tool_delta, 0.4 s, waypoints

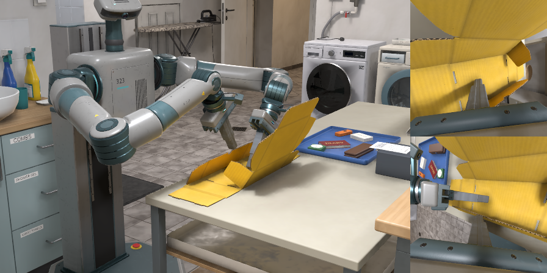R 83 492 1619, 31 85 41, -50 52 -70, 0. L 144 554 1603, -34 81 -47, -49 -58 -65, 0. Base. Camera 570, 0 28 96, 100 0 0

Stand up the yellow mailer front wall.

R508512521498498501500 L499494509501499500501 B500500500
